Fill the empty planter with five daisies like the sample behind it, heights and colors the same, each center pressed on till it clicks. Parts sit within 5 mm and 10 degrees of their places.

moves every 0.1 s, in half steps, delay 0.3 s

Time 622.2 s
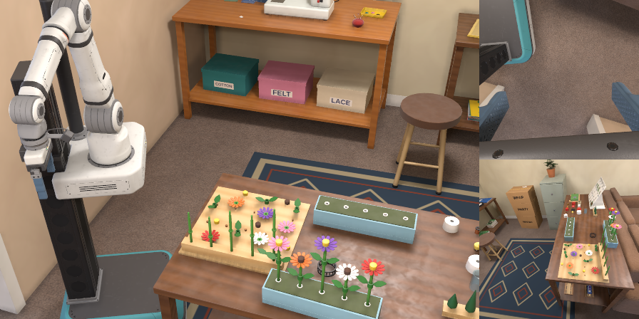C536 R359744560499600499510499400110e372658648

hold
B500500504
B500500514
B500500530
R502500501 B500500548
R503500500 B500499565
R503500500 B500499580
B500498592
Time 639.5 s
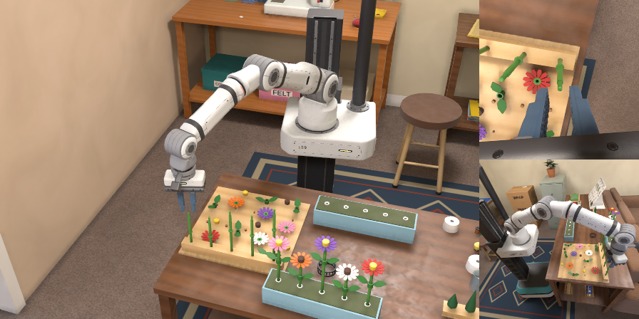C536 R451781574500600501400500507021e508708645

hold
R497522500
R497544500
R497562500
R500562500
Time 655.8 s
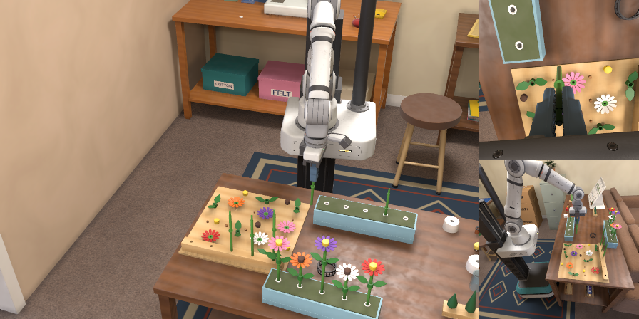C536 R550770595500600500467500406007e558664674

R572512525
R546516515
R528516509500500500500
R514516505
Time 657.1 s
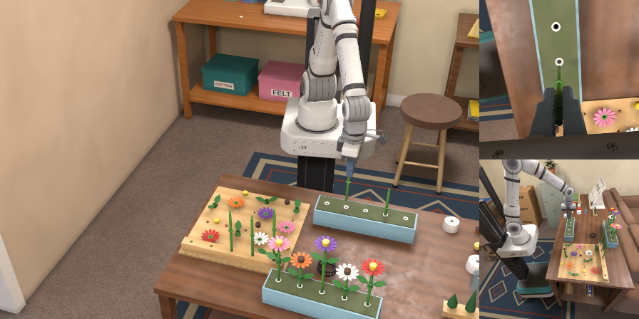C536 R573774603500600500467500406007e566663678

R500532500
R500534500
R500540500
R500546500
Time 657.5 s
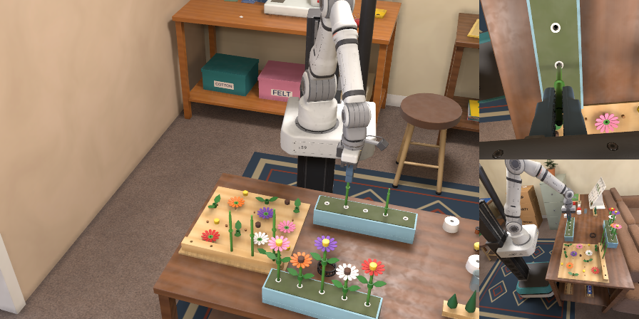C536 R573781603500600500467500406007e566665674

R500546500
R499536502
R499522502
R500510500
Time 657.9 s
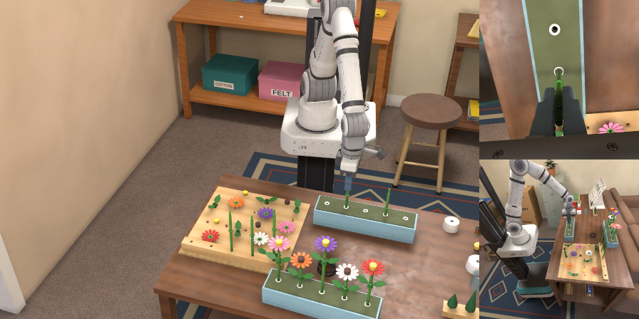C536 R574790603500600500467500406007e567667669

hold
hold
R500500500500500500510
hold
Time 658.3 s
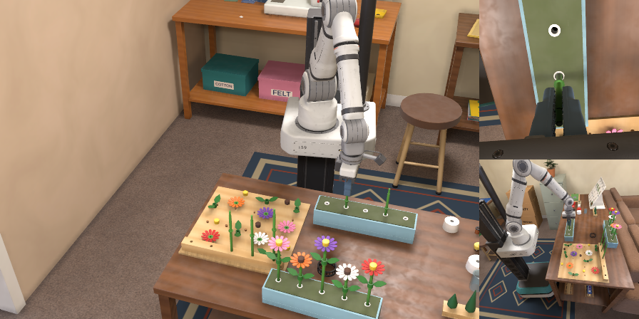C536 R573793603500600500467500406007e567668667

hold
hold
hold
hold
R500480500
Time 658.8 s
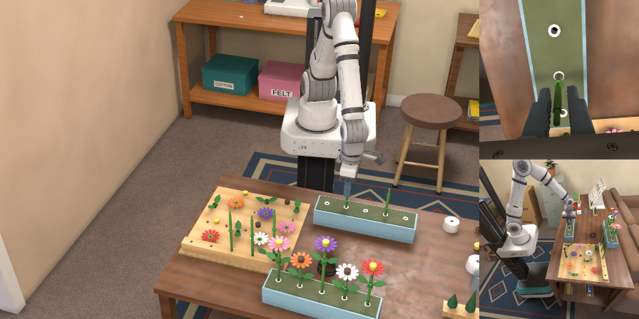C536 R573793603500600500467500406017e567668667

R500456500
R498428499
R492414497500500500504
R471414483
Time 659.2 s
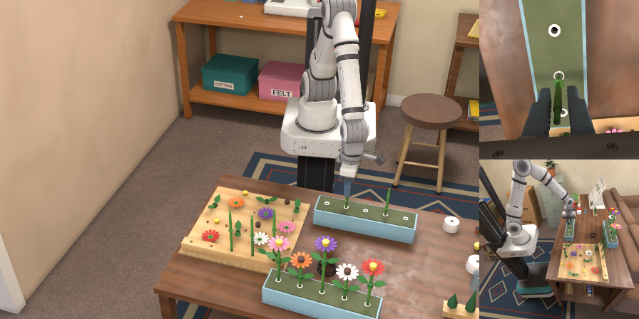C536 R573790603500600500467500406017e567667670

R447428467
R425452453
R415474447
R409488445
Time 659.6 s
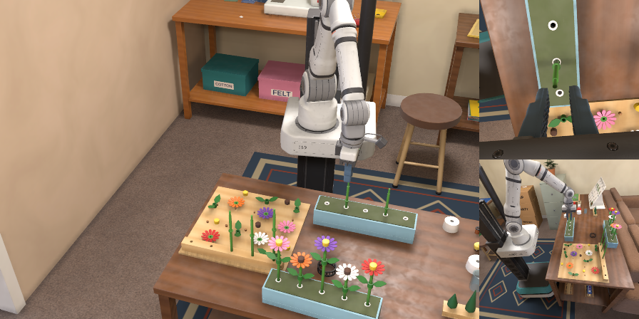C536 R570773600500600500467500406021e564663677

R407494444
R407498444
R407498444
R407498444
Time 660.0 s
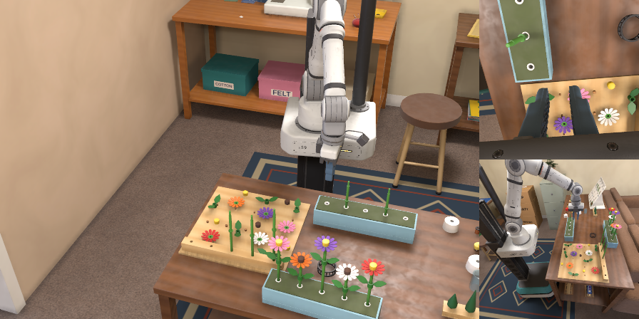C536 R552768590500600500467500406021e558667670

R407498444
R409498445
R409498445
R407500444
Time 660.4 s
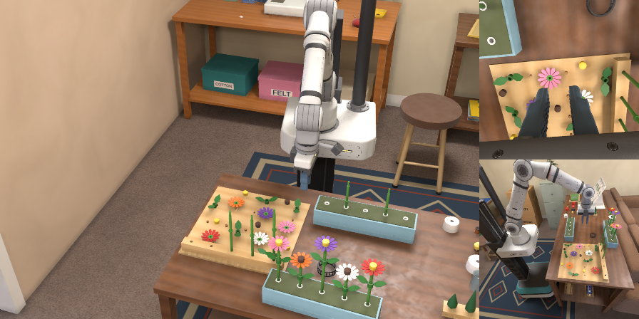C536 R532767578500600501467501406021e549673660

R409500445
R415504447498500499500
R424510454
R444516467
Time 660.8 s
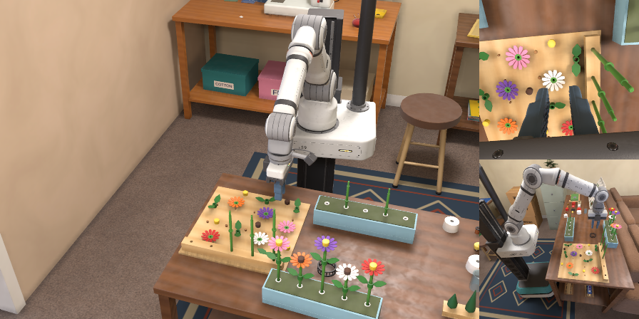C536 R513766567500600501467501406021e540684649

R466518479
R486516489
R494512495
R497508500
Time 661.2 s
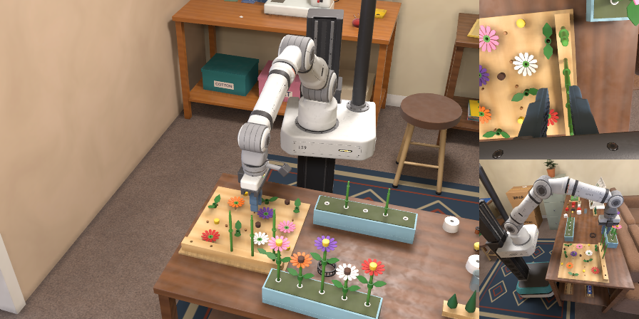C536 R499769558501600500467501406021e533694642

hold
hold
hold
R502520501
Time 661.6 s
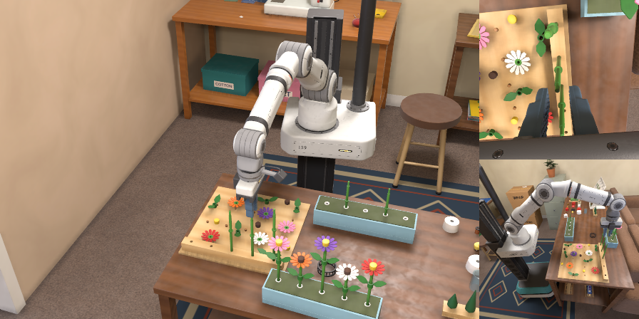C536 R497771558500600500467500406021e532695641

R503542502
R504560501
R503562500
R500548500
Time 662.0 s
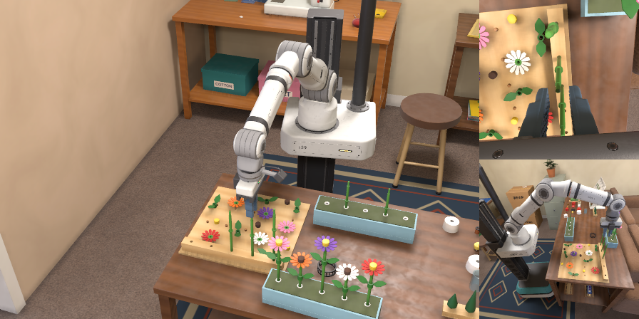C536 R497773558500600500467500406021e532695641

R499528502
R499510502
hold
hold
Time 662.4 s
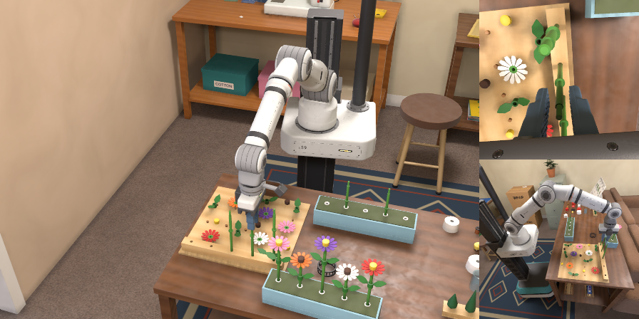C536 R498784557500600500467500406021e531698639

R500500500500500500485
hold
hold
hold
hold
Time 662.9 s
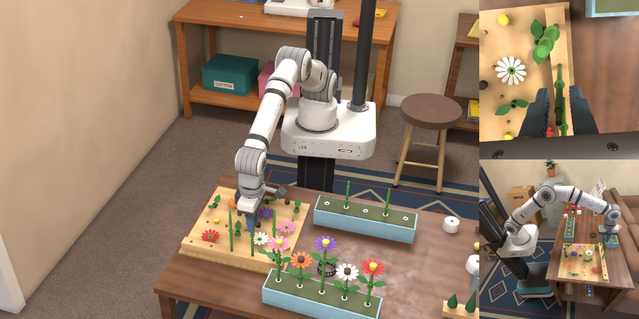C536 R498785558500600500467500406019e531698639

hold
hold
R500500500500500500497
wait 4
R502480501
R502458501
R502434501
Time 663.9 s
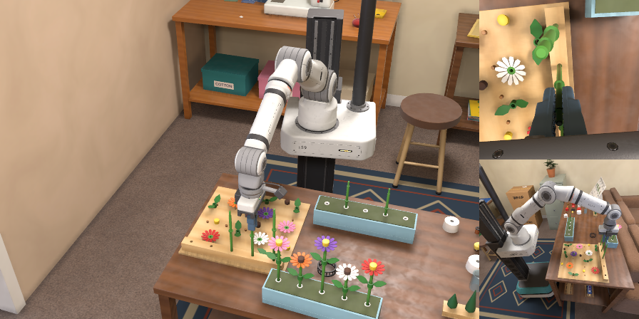C536 R498785557500600500467500406007e531698639

R508426503
R534424508
R563428516
R590448524
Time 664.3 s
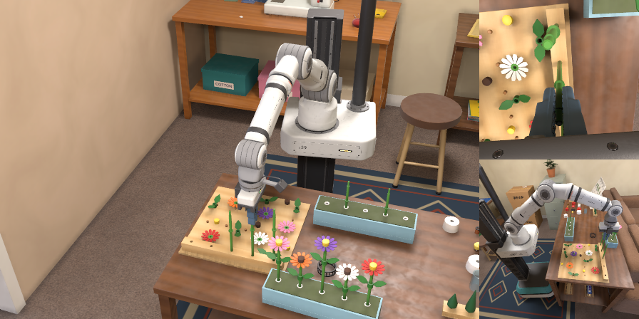C536 R498775558500600500467500406007e533694641

R601470527
R608488527
R609492528
R609496528
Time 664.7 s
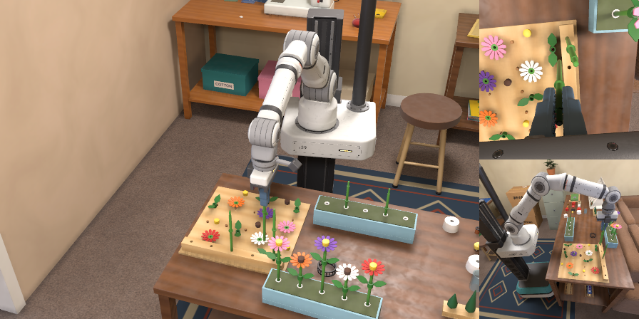C536 R512763561500600500467500406007e542684648

R609496528
R609498528
R609496528
R609496528
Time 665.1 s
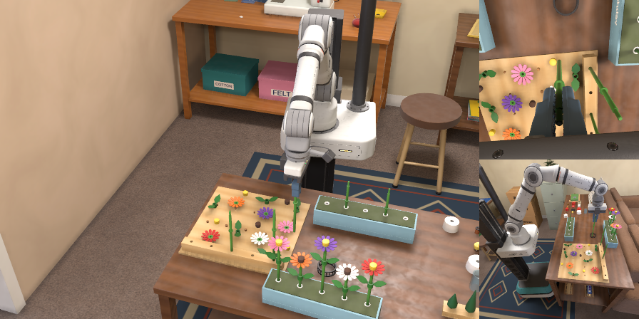C536 R535762567500600500467500406007e552676655

R608496527502500501500
R608496527
R609496528
R608496530
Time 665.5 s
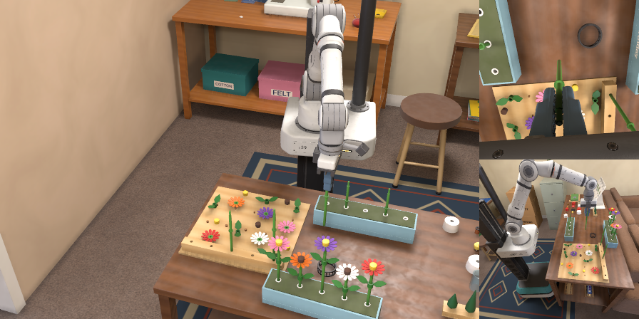C536 R558761572500600500467500406007e562672660

R609498528
R609498528
R609496528
R609498528
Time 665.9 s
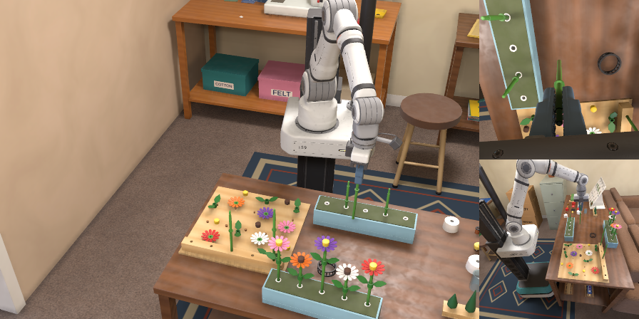C536 R580760578499600500467500406007e570670664

R605500527
R590506524
R574510519
R549516512
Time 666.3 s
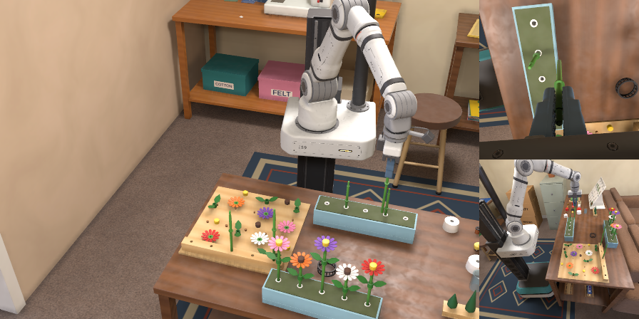C536 R606760584499600500467500406007e578670667

R530518507
R512516504
R504512501
hold
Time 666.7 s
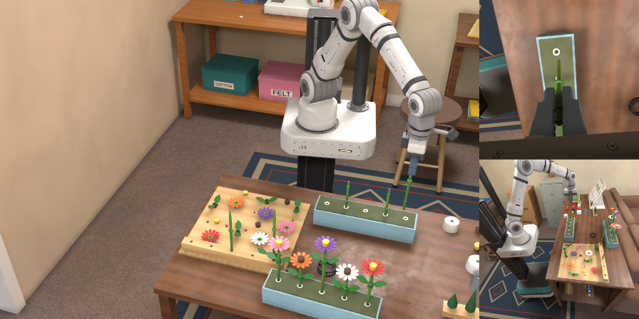C536 R617763587499600500467500406007e583671666

R500502500
hold
hold
R500516500
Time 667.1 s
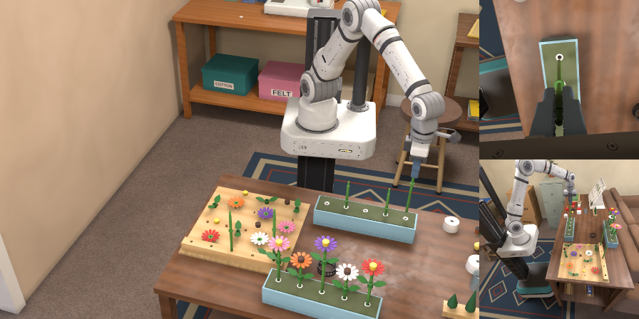C536 R618764587500600500467500406007e584671666

R500532500
R500536500
R500532500
R500534500
R500540500
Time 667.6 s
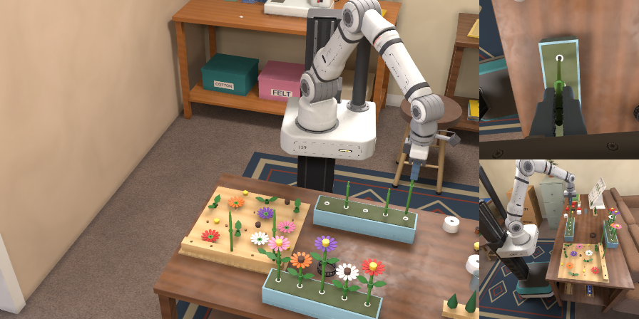C536 R618768587500600500467500406007e584672664

R500544500
R499546502
R499536502
R500522500
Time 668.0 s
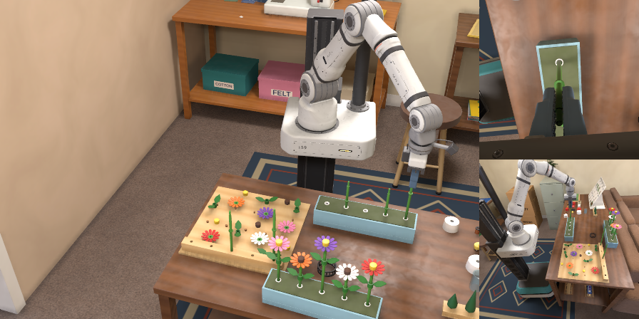C536 R618777587500600500467500406007e586674661

hold
R502504501
hold
hold
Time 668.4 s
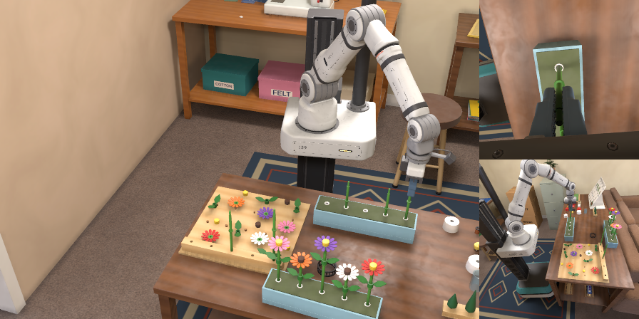C536 R618782587500600500467500406007e586676660

R500502500500500500510
hold
hold
hold
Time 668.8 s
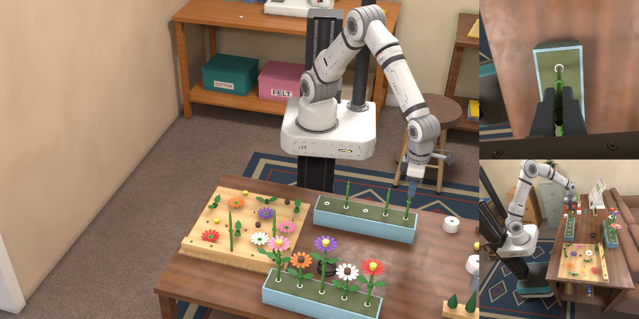C536 R618782587500600500467500406007e587676660

R499498502
hold
hold
hold
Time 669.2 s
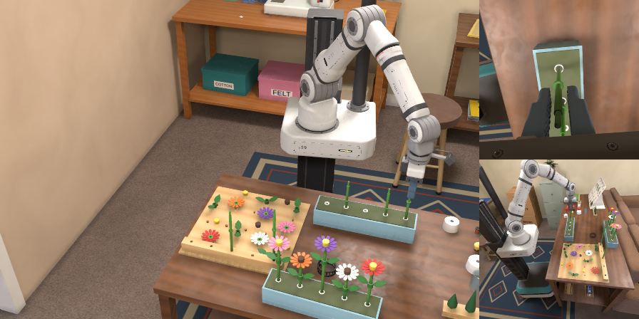C536 R618782587500600500467500406017e586676660

R500478500
R500454500
R499424502
R492408501500500500504
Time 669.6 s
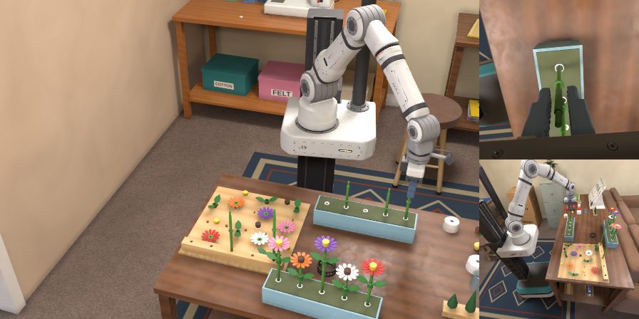C536 R618782587500600500467500406017e586676660

R468410508
R441430515
R414462517
R396488514
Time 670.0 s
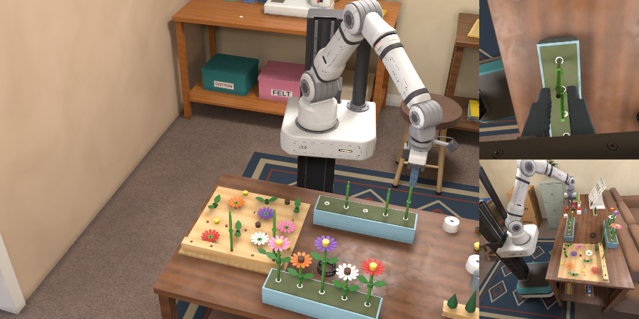C536 R616766587500600500467500406021e582670667

R389504503
R388506492
R388506482500500500500
R387506479
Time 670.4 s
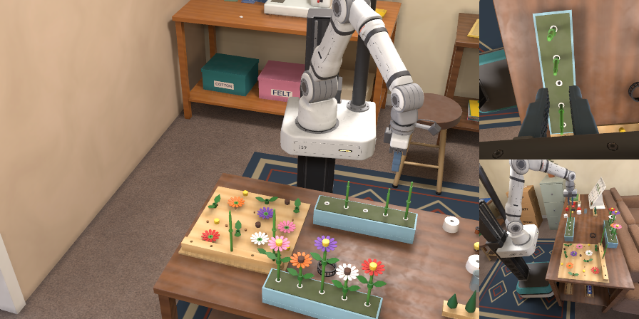C536 R598759591500600500467500406021e573666673

R389508478
R391506475
R392506470
R390506469
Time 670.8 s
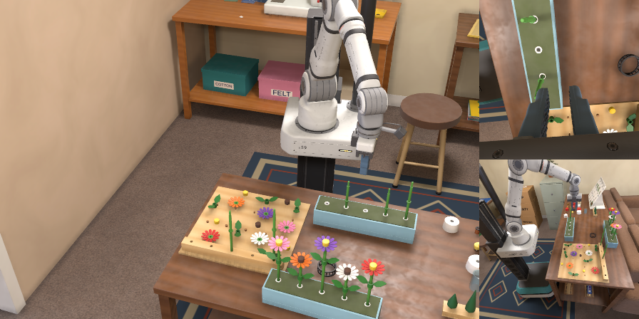C536 R575760588500600500467500406021e565666672

R391508472
R391508472
R392506470
R390506469
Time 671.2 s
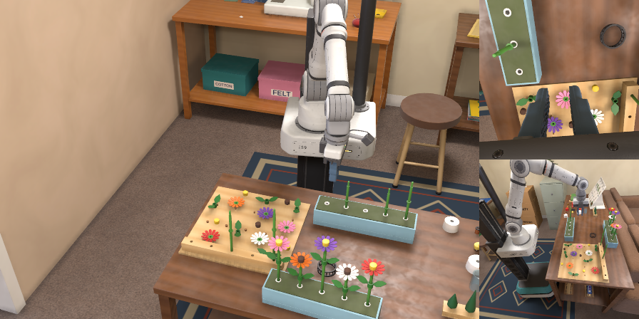C536 R552762582500600500467500406021e557669666

R390506469
R392508470
R392508470
R392506470
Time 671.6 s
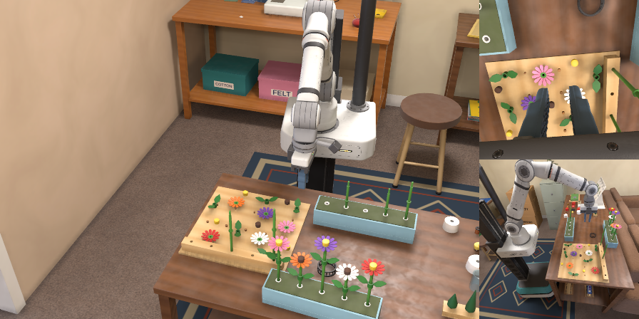C536 R529763576500600500467500406021e548674659

R392506470
R392508470
R398514472
R405518475
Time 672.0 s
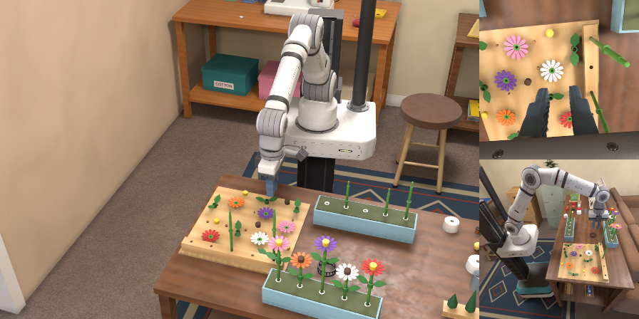C536 R506764570500600501467500406021e537682651

R431522482
R459522488
R482518494
R493512500
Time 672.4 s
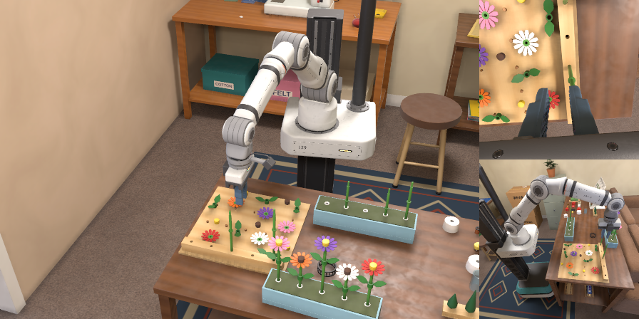C536 R484768564500600501467501406021e527694645

R497508500
hold
hold
hold
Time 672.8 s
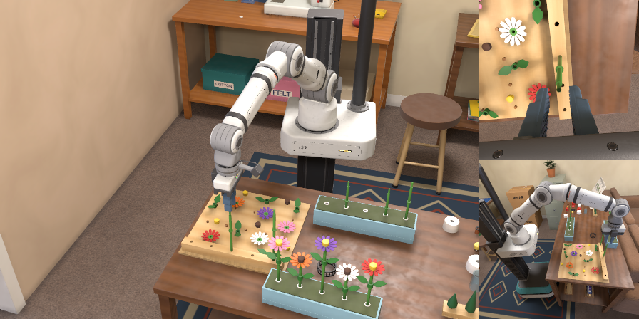C536 R482770563500600500467500406021e525696643

R502520501
R502542501
R502560501
R502562501
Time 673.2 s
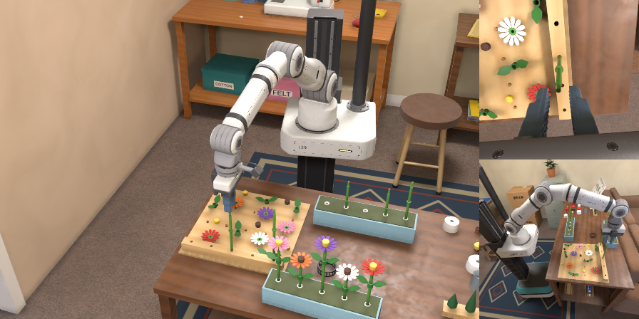C536 R482773563499600500467500406021e525696643

R502548501498500499500
R500528500
hold
hold
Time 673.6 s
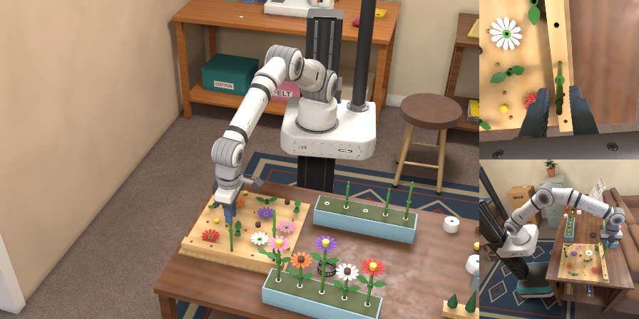C536 R482784563500600500467500406021e524699641

R500500500500500500485
hold
hold
hold
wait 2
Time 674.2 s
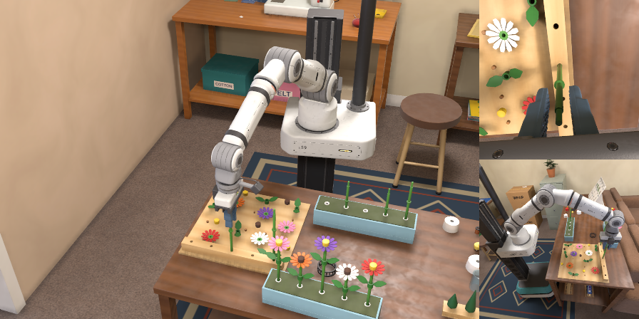C536 R482785563500600500467500406021e524700641

hold
hold
hold
R502500501500500500497
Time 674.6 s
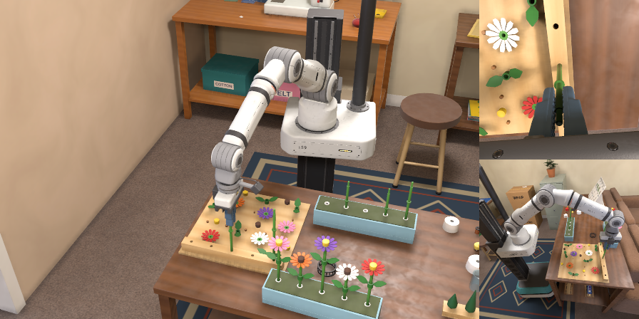C536 R482785563500600500467500406007e524699641

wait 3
R499480502
R499458502
R502434501
R509426504
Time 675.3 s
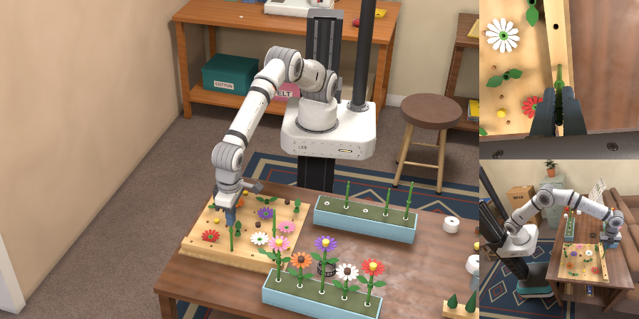C536 R482785563500600500467500406007e524699642

R531422519
R557428534
R579446545
R591468552
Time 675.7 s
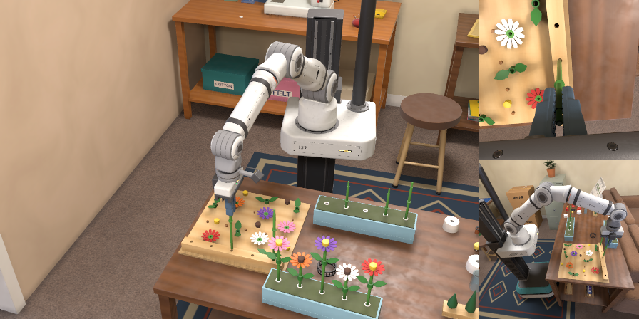C536 R483771564500600500467500406007e527693645

R595486557
R596492559
R599494558
R597496557
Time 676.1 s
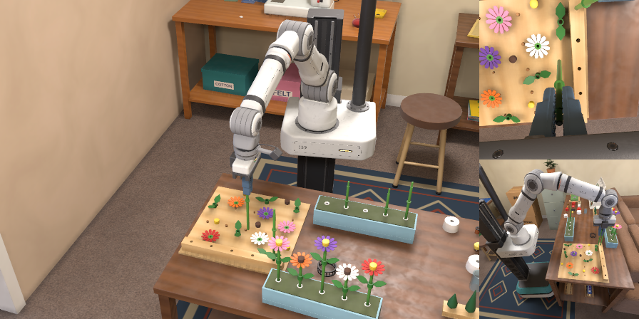C536 R502762575500600500467499406007e538678657

R597494557
R596494559
R596494559
R597496557
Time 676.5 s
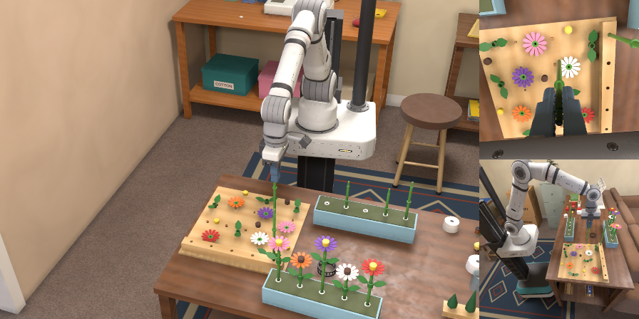C536 R523761587500600499467499406007e548668669

R597496557
R596498556
R581504549503500500500
R564510539
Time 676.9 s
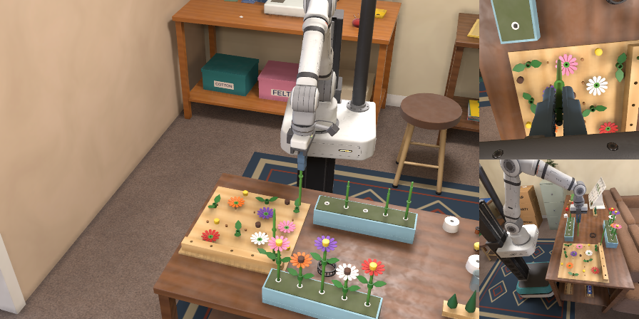C536 R541760597500600499467499406007e557662681

R543516526
R526516515
R512514507
R504512501
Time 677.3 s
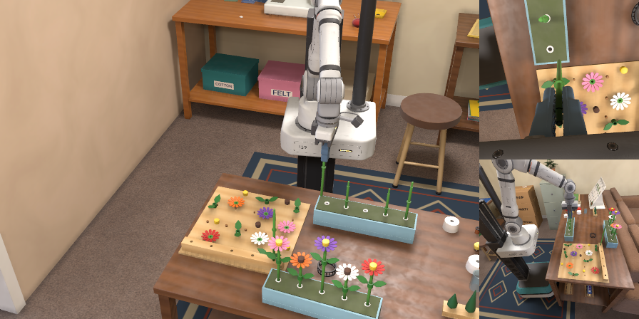C536 R556761606500600500467500406007e561660688

hold
hold
hold
R502518501
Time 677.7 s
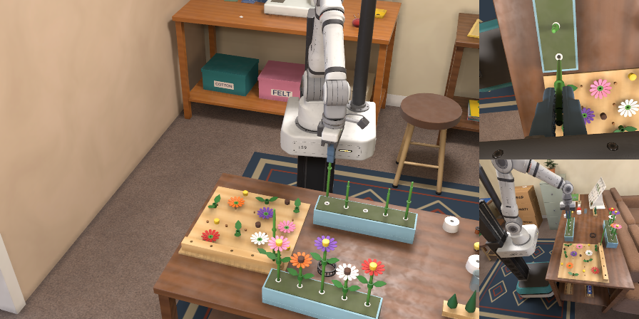C536 R559764608500600501467500406007e561660687

R502534501
R500538500
R500530500
R499532502
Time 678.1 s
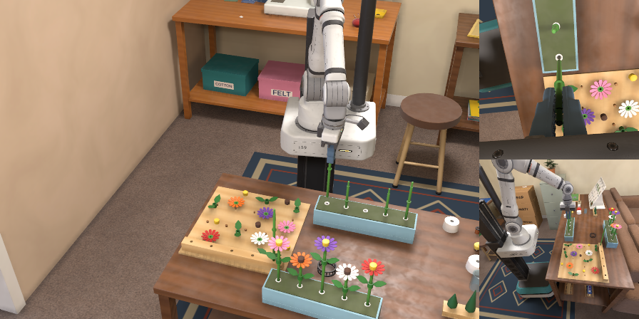C536 R559766608500600501467501406007e561660686

R499538502
R500546500
R500546500
R500536500
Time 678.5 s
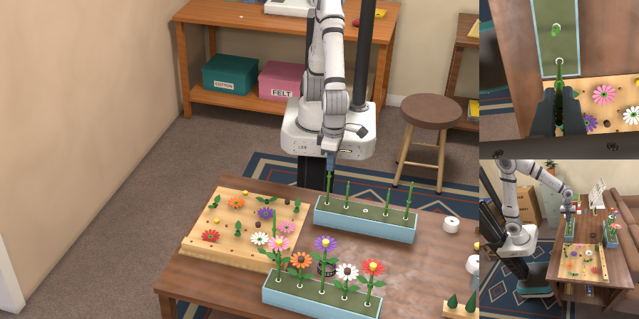C536 R559773608500600500467500406007e561661682

R499522502
R499510502
hold
hold
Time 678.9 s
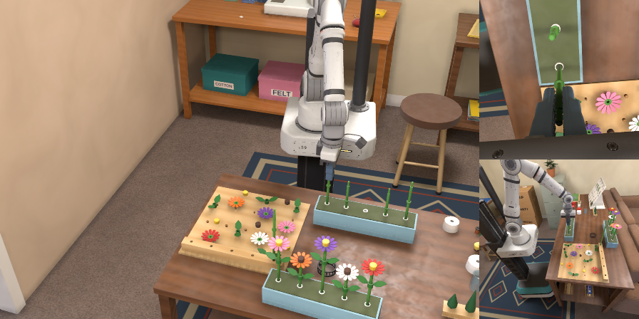C536 R559782608500600501467501406007e561663677

R500502500500500500510
hold
R500500500
hold
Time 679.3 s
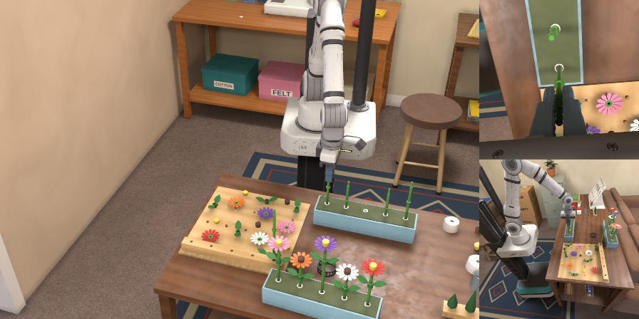C536 R559782608500600500467500406007e561663677

hold
hold
hold
hold
